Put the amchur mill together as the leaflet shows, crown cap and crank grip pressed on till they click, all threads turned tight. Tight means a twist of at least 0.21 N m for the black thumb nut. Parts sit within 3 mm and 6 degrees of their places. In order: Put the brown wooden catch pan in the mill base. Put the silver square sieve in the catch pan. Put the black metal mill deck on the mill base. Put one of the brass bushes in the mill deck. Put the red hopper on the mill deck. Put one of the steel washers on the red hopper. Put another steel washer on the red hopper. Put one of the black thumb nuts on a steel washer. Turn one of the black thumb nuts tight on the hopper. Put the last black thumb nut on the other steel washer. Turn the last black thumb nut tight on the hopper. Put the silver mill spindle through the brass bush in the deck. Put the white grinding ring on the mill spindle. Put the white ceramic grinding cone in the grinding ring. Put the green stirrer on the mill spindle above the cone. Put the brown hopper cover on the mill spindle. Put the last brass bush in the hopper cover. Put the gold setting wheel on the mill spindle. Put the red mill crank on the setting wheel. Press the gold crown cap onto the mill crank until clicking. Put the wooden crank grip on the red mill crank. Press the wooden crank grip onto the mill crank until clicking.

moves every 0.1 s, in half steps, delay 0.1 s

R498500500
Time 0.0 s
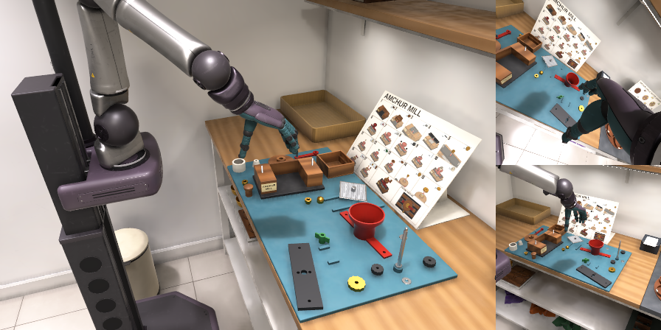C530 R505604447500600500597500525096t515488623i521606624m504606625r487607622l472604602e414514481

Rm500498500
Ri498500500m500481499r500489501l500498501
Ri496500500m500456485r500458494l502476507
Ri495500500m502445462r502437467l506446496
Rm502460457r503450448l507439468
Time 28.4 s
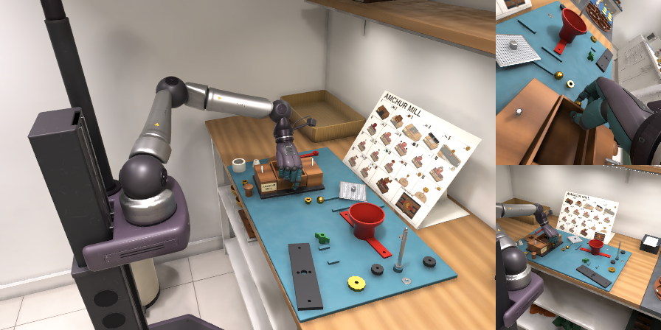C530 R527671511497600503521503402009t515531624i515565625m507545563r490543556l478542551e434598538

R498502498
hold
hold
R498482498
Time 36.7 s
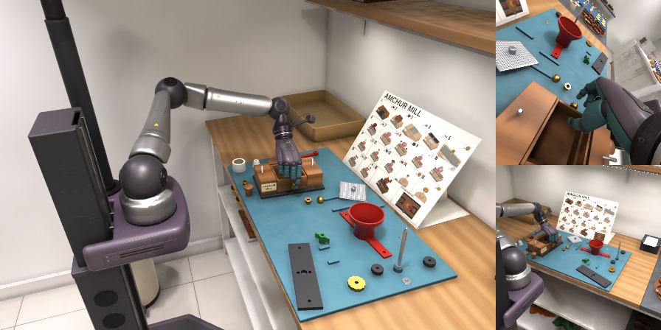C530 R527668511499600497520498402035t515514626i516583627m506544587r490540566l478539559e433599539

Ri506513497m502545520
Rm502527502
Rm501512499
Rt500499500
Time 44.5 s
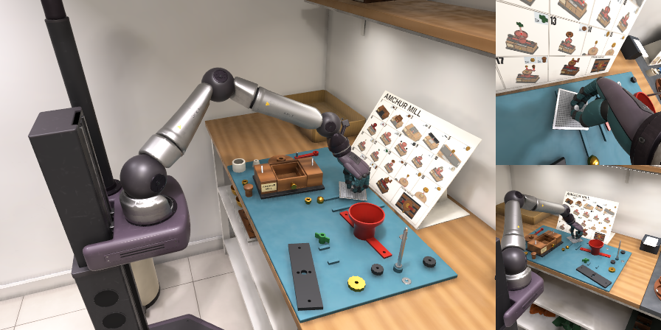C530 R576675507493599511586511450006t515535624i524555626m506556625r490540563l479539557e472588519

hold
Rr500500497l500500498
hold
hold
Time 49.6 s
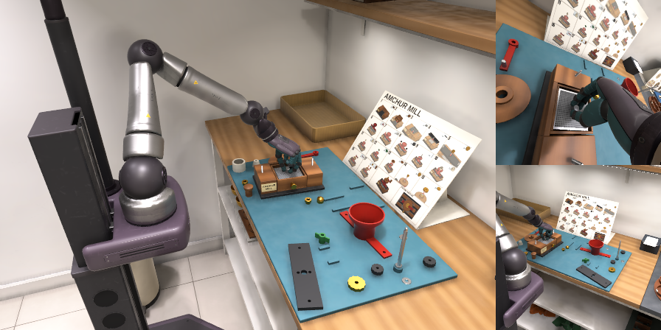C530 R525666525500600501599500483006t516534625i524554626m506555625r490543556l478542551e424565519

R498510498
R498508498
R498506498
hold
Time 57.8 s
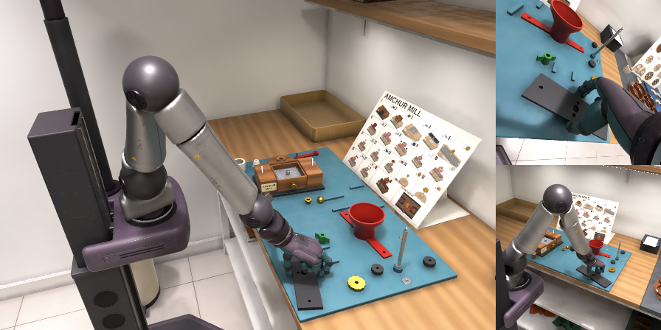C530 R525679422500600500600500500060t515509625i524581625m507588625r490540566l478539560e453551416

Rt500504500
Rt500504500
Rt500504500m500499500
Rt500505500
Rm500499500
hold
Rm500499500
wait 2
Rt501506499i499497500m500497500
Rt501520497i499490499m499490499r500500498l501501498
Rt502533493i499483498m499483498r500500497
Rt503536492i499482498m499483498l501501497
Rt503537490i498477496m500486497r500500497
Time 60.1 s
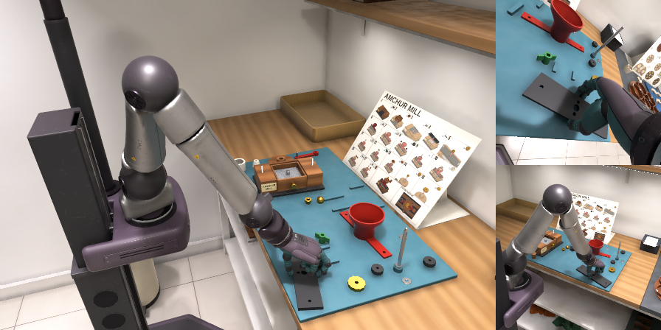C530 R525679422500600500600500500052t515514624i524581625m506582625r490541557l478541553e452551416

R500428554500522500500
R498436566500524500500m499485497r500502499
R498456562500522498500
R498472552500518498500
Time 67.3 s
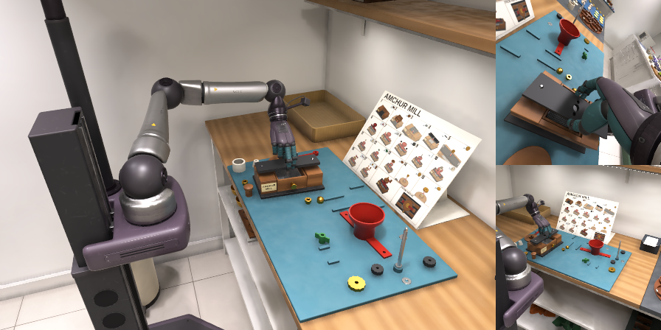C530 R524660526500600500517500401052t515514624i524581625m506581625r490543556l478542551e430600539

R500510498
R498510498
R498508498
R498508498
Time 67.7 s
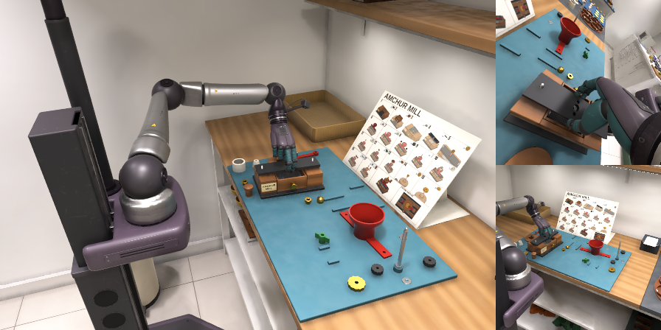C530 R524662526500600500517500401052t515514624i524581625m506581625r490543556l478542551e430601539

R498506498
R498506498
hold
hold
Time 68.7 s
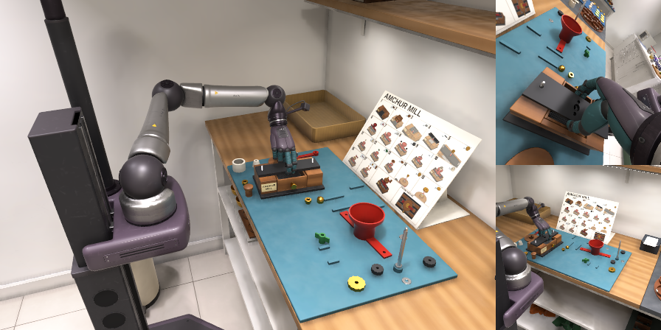C530 R524664526500600500517500401058t515511624i524584625m506584625r490543556l478542551e430601539

Rt500493500i500504500m500505500r500497505l500499503
Rm500500501r500499506l501498505
R500492498t500509501i499492500m500491501r500499507l501499506
R500468496500498500500t500512500i500488500m500488500
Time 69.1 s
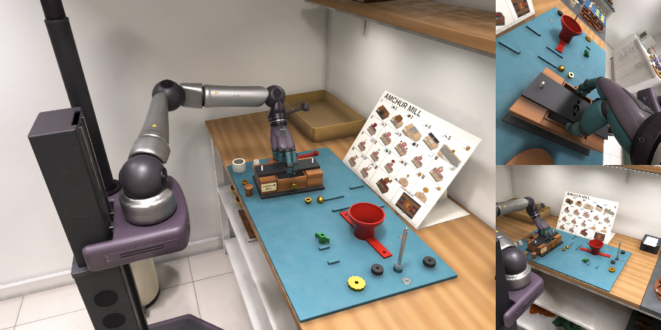C530 R524664526500600500517500401068t515507624i524589625m506590625r490540562l478540556e430601539

R506448482500494500500i500488500m500488500
R522440446500484500500t500497500i500488500m500491500
R540454406500474500500t501506499i499496499m500496499l500500499e508460486
R554480374500466500500t501509499i499497500m500496499r500501498l500500498e518464486
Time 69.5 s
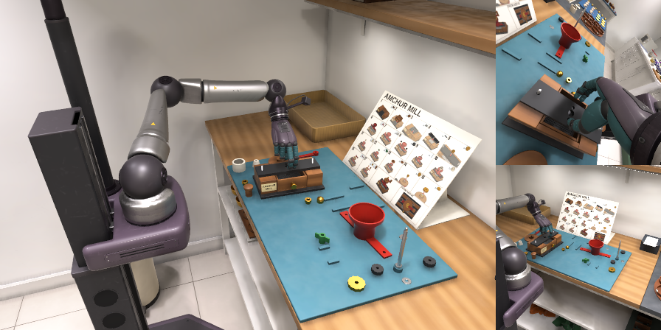C530 R526657522500600500522500402046t515514625i524574625m506576626r490540566l479539560e430598538

R558510362500462498500t500504500i500498500m500496500r500501500l501500500e528470486
R552544374500462498500t500503500r500500501l500500501e534482490
R542566398500466498500t500510498i500494499m500495499r500499500l501500500e536494494
R526572434500474498500t499500500i500499500m500499500r500499500l500499500
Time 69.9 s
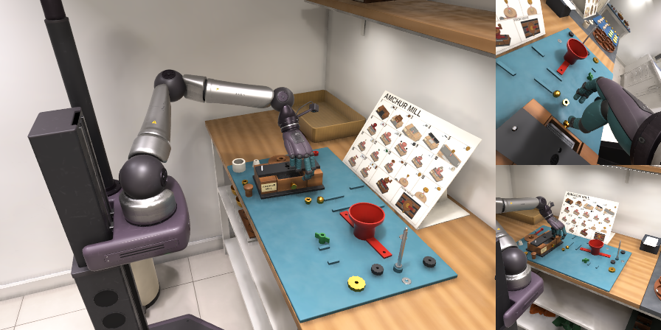C530 R535659503499600501540501408036t515521624i524572625m506572625r490540566l479539559e434592536

R512564464500482498500t500499500l500500501
R502544484t500496501r500500501l500500501
R500526494
hold
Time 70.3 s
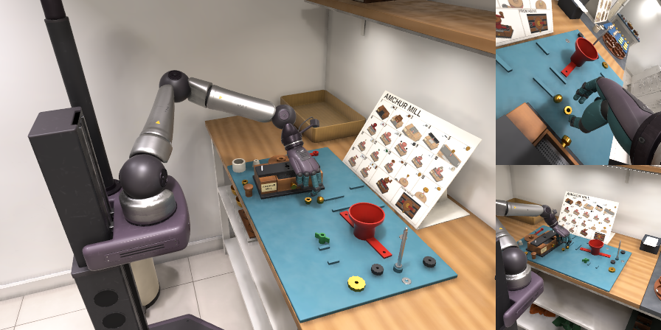C530 R538668497500600500549500413034t515522624i524571625m506571625r490540566l479539560e438593536

hold
hold
hold
R500518498
R500536500
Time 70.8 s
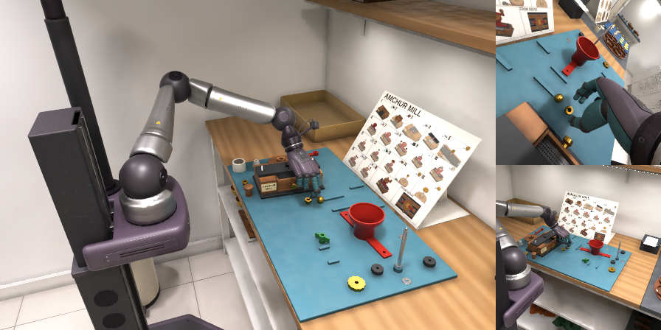C530 R538669497500600500549500413034t515522624i524571625m506571625r490540566l479539560e438594536

R500548500
R500544500
R500530500
R500516498
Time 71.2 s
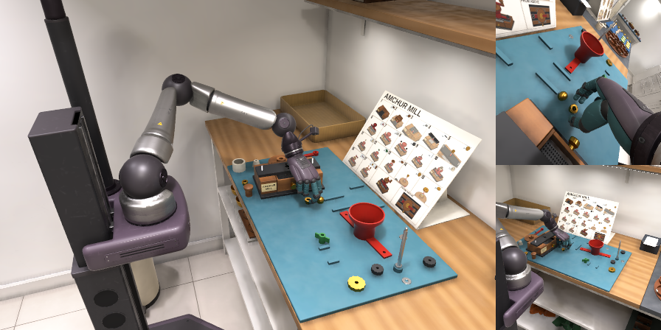C530 R538676497500600500549500413034t515522624i524571625m506571625r490540566l479539560e439597537

hold
Rt500505500i500495500m500495500
hold
Rt500505500i500495500m500495500
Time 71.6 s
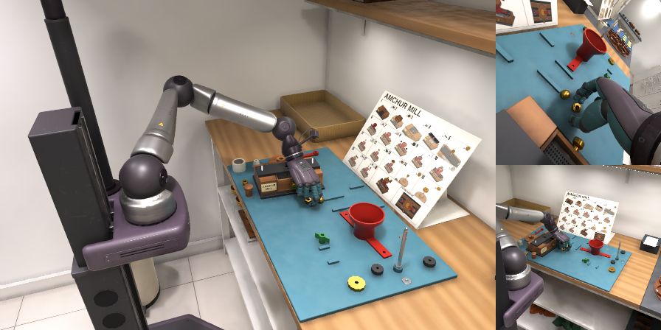C530 R538678497500600500549500413032t515523624i524570625m506570625r490540566l479539560e440598537

Rt500504500i500495500m500495500
Rt500504500i500495500m500495500
R498498498t500504500i500495500m500495500
Rt500504500i500495500m500495500
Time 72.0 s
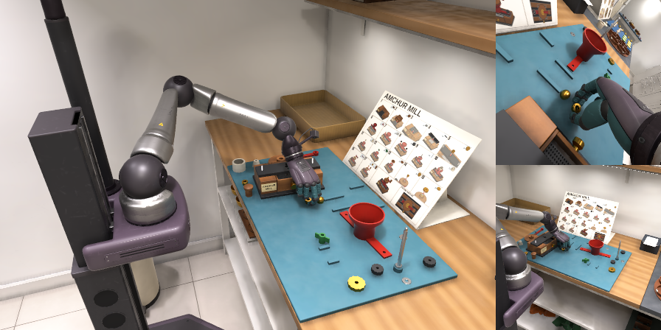C530 R538678497500600500549500413019t515529624i524563625m506563625r490540566l479539560e440598537

Rt500499500i500495500m500500499
Rt500506498i499497499m500497498r500500499l500500499
Rt501514496i499496498m500494497r500500497l500500497
Rt501515496l501500497
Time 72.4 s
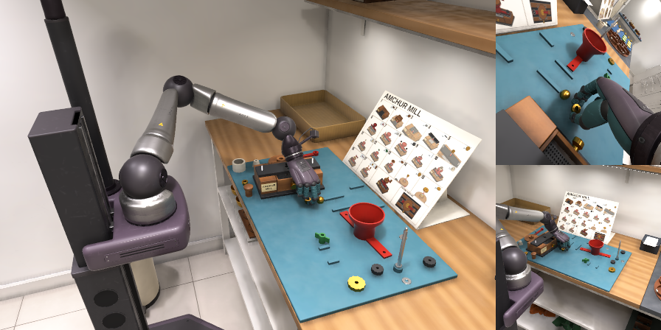C530 R538678497500600500549500413016t515529624i524559626m506561625r490540566l479539560e440598537

Rt501513496i499495498r500500497
Ri499494498m499493498r500500497l501501497
Rr500500497
Rm500492497r500500497l500500498
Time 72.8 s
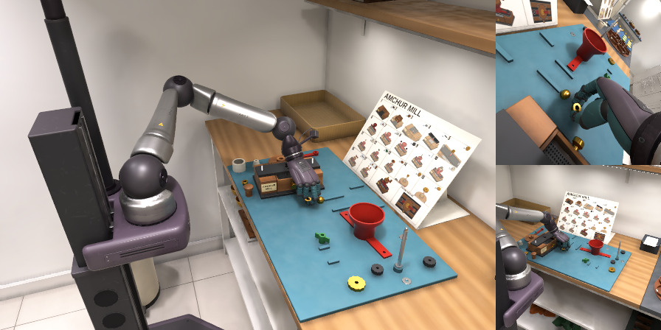C530 R538678497500600500549500413014t516532624i524560625m506562625r490540562l479539556e440598537

Rt500512497i499493498r500500497l500500498
Rl500500498
R498494498500498500500t500513496r500501498l500501498
R498478498500494500500t500514496
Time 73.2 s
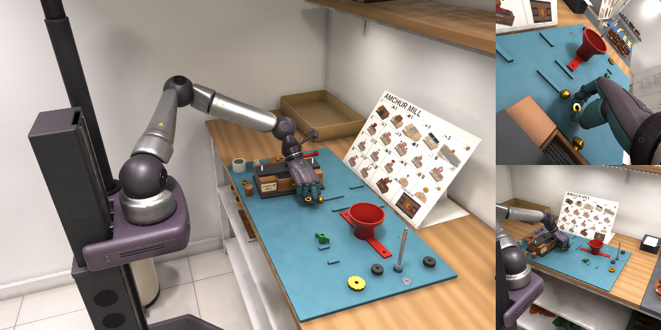C530 R538678497500600500549500413013t516532624i524559625m507561625r490540559l479540553e440598537

R496454502500488500500m499492496r500501499l500501499
R488432520498468500500t501515495m499491496r499501499l500501499
R478418540498446498500e434424474
R468418560498424498500r500501499l500501499e418404462
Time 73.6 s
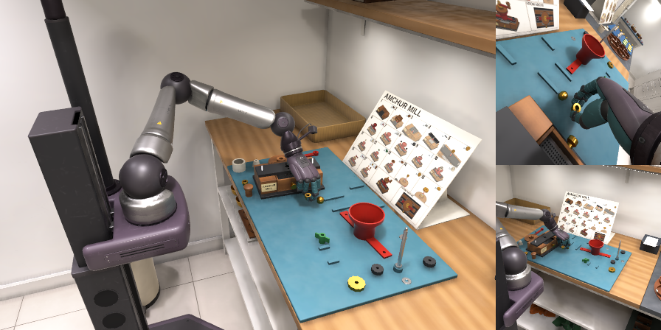C530 R538672498500600500555500416013t516532624i524559625m506561625r490541557l478541552e437593536

R462426574498412498500t501515495i498493497r500501499
R458434582498406498500t500516494i498492497m500491496r500502499
R456442588498406498500
R452446594500408498500
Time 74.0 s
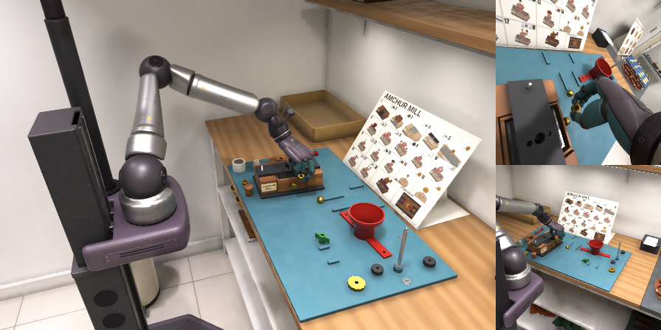C530 R533660509501600499585499447013t516532624i524559625m506561625r490542556l478542551e425577529

R452454592500416498500
R462482574500436498500
R474510548500460498500
R486522524
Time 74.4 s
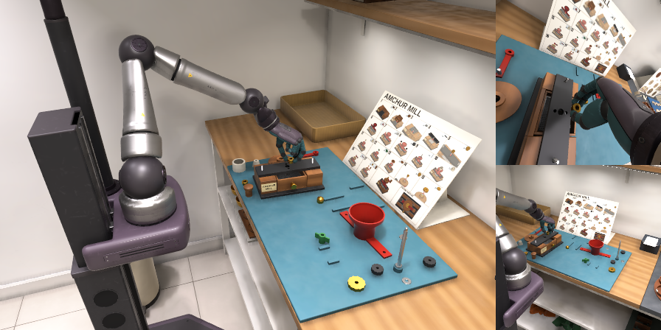C530 R526653523502600499600498491013t516532624i524559625m506561625r490543556l478542551e419560514

R494516510502492500500
hold
hold
hold
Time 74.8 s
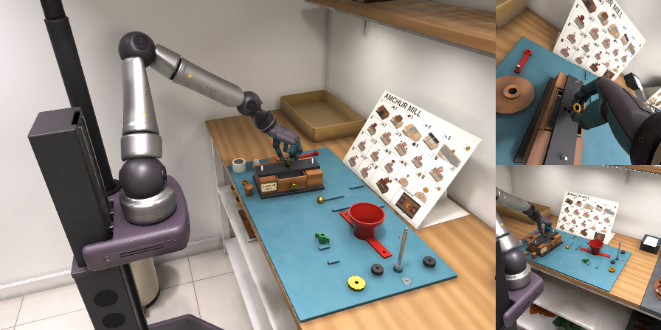C530 R524656526503600500600497500013t516532624i524559625m506561625r490543556l478542551e421558512

hold
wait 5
R498502498
R498506498
R498508498
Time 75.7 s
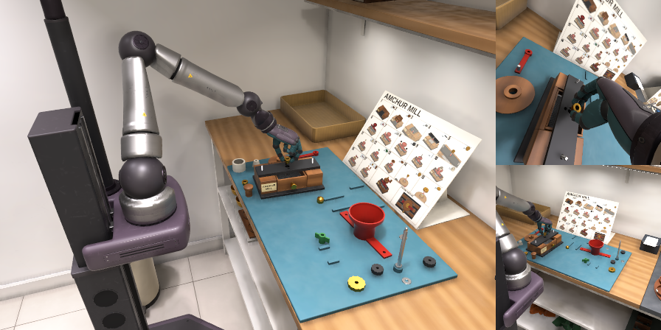C530 R524656526503600500600497500013t516532624i524559625m506561625r490543556l478542551e421558512

R498508498
R498506498
hold
hold
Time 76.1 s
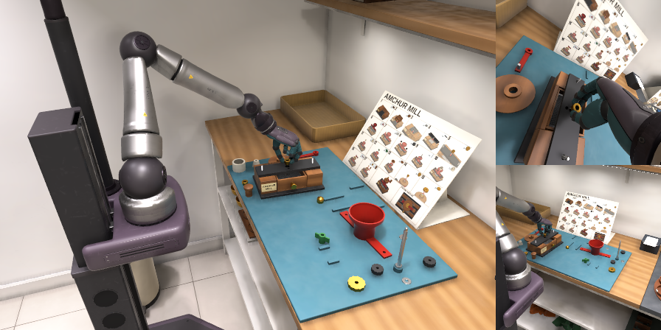C530 R524658526503600500600497500013t516532624i524559625m506561625r490543556l478542551e422559513

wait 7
R500502496
R500506496
R500508496
R498508498
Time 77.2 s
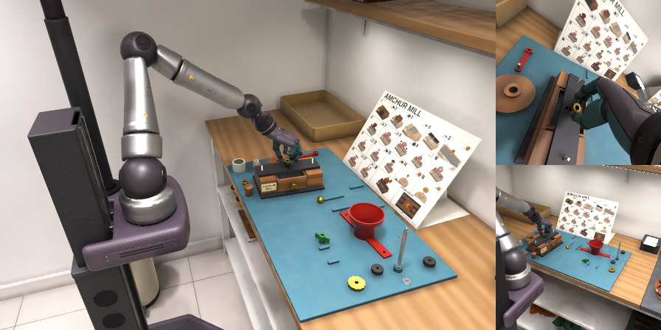C530 R524658526503600500600497500013t516532624i524559625m506561625r490543556l478542551e422559513

hold
R498504498
hold
R500504498
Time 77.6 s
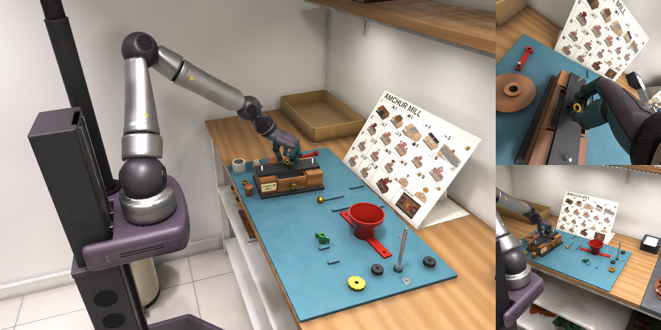C530 R524660526503600500600497500013t516532624i524559625m506561625r490543556l478542551e423559513

R498504498
R498506498
R498506498
R500506498
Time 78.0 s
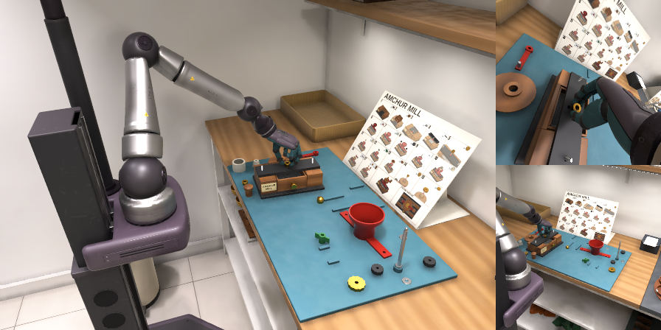C530 R524661526503600500600497500013t516532624i524559625m506561625r490543556l478542551e423559513

R498498498
hold
hold
hold
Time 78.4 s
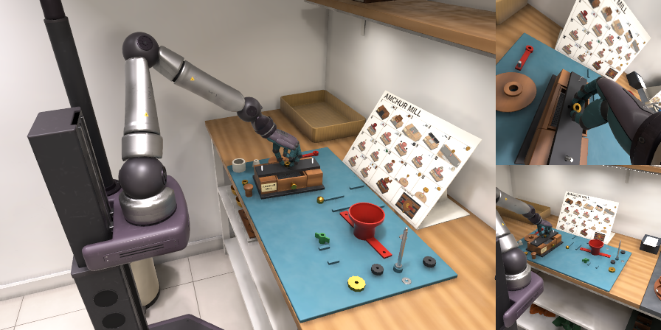C530 R524661526502600500600498500013t515532623i524559625m506561625r490543556l478542551e423559514

hold
hold
Rt500511497i499494498m500493497
Rt500503499i500498499m500498499
Rt500499500i500501500m500501500
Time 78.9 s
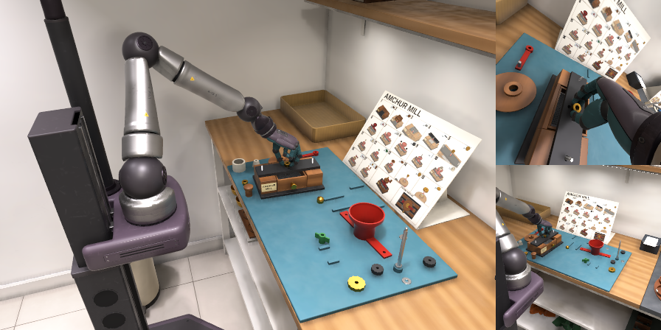C530 R524661526503600500600497500013t515532623i524559625m506561625r490543556l478542551e423559514

Rt500497500i500504500m500503500
Rt500495500i500507500m500506500
Rt500493500i500509500m500507500r500499502l500499501
Rt500493501i500506501m500505500r500498506l501498505
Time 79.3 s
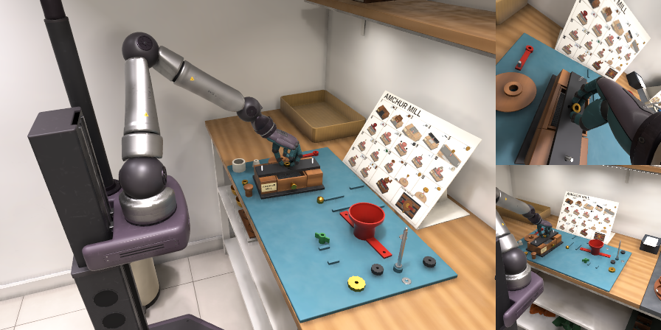C530 R524661526503600500600497500020t515529624i524563625m506565625r490543556l478542551e423559514

Rt500494501m500502500r500499504l500498504
Rt500495501r500497504l501498506
R500500496r500498504
Rl501500504
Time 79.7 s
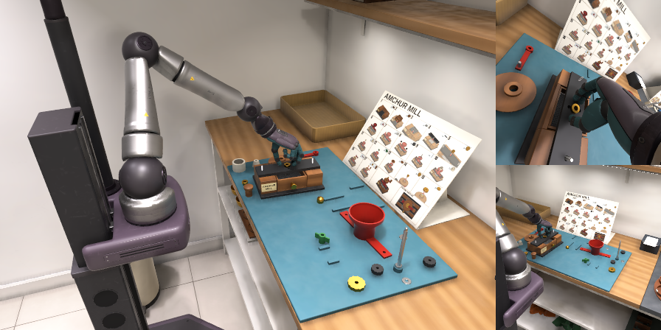C530 R524660526503600500600497500032t515523624i524569626m506569625r490541561l478539556e423559513

Rl500500502
Rt499499500r500501502
hold
hold
R500484494t499491500i499508499m500508500
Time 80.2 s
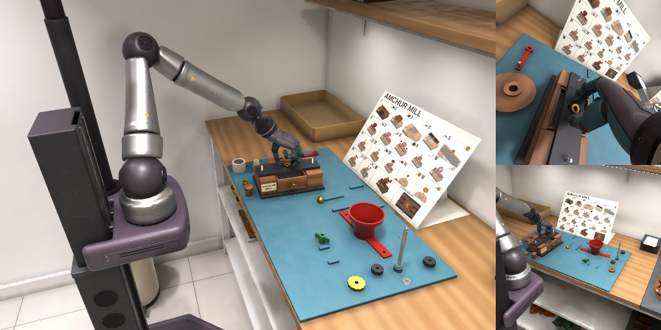C530 R524660526502600500600498500033t515522624i524569626m506569625r490540566l479539560e423559513

R504470488500498498500t499477499i499520499m500520500
R518462468500492500500t500467498i500530500m500530500
R534466448502484500500i500525500m500528500
R548476426504476502500
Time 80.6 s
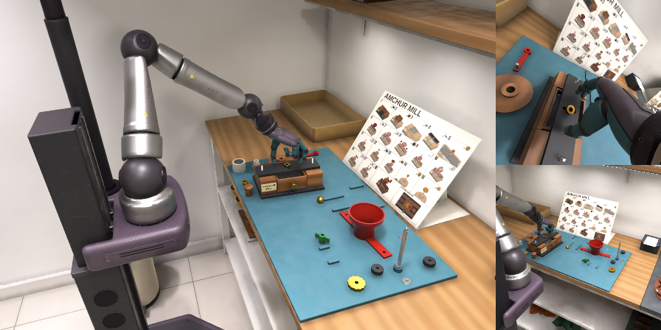C530 R525657524503600500600497502085t515495624i524595626m506595626r490540566l479539560e423557511

R556486416504470502500t500497499i500507498e604434378
R554490416506468500500e604446372
R552490420504468500500e594460376
R548490426504468500500e582472382
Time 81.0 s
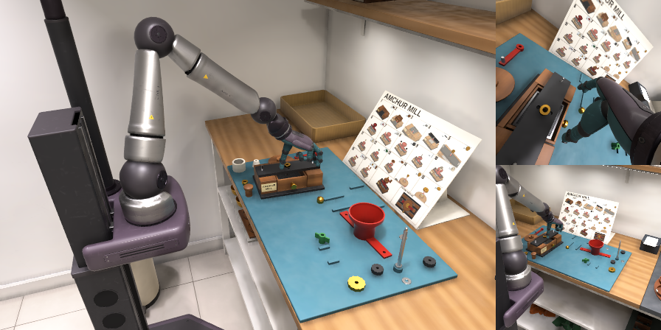C530 R534655512501600502599499517096t515488622i524604625m506606626r490540566l479539560e438547494

R550490424504466500500e576482392
R552492420506464500500t500500501e572492402
R556492414506460500500
R560492408506456502500
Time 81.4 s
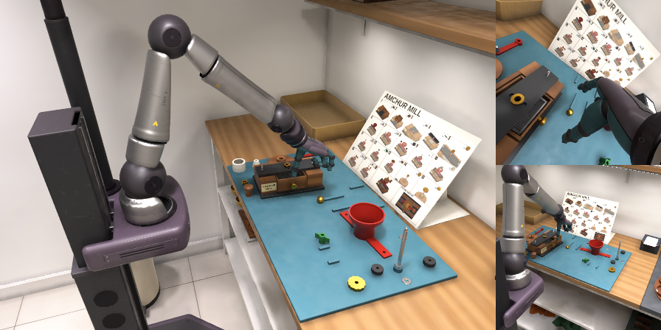C530 R542654501499600504594499535096t515488623i524604625m506606626r490540566l479539560e451544478

R566492400506452502500
R568492396506450504500
R570494394506450504500
R570496394506450504500
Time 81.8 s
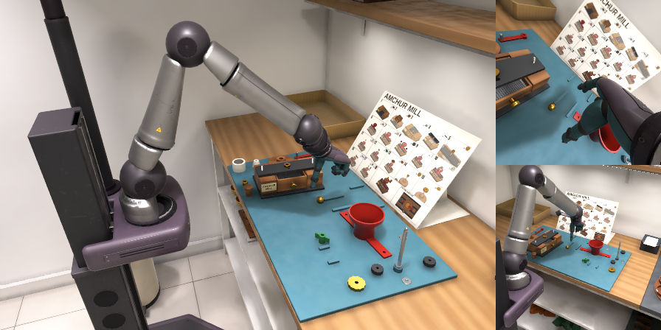C530 R552653486496600507582500557096t515488623i524604625m506606626r490540566l479539560e463546467

R568496394506452504500
R568496396506456504500e592564452
R564498400504460504500
R556502412502466504500
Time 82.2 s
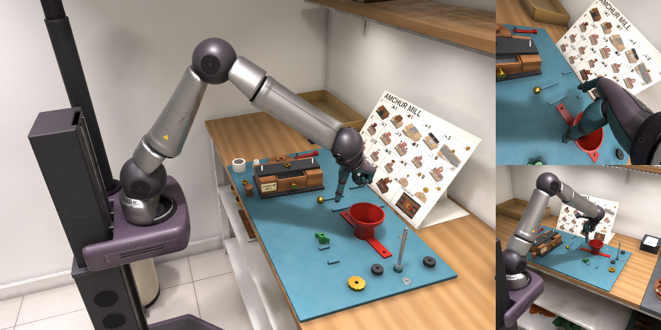C530 R562653472492599508566499575096t515488623i524604625m506606626r490540566l479539560e477554459

R546506424502474504500
R534510446502482504500
R522514464500488502500
R512512480500492500500
